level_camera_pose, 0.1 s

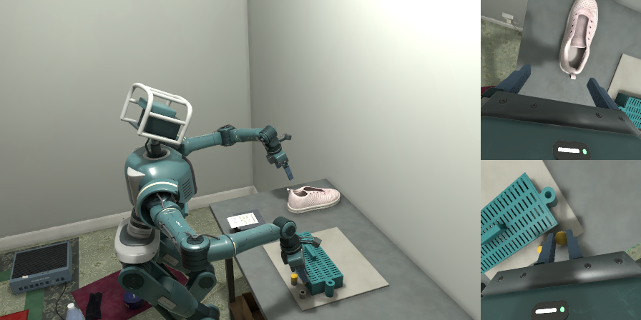R 173 1030 1126, 33 94 -3, -4 -2 -100, 22. L 155 949 1707, 34 93 13, 37 -1 -93, 110. Base. Camera 1133, -2 46 89, 100 4 0
R543758532533594497496498400022 L539737677534593513537499407110 B500500500

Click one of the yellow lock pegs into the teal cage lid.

R550754533533594494488498401000
